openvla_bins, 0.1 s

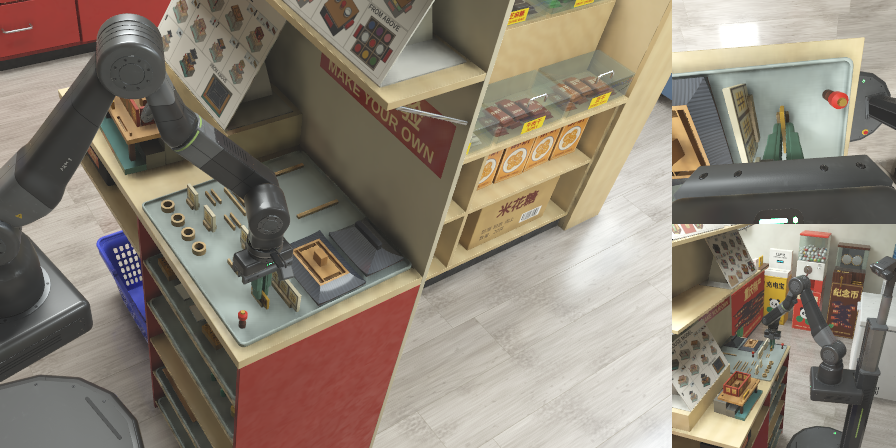R -154 137 1488, -13 71 69, -81 33 -49, 5. Base. Camera 1179, 12 -71 -69

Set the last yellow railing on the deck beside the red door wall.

128 128 128 128 128 128 1 128 128 128
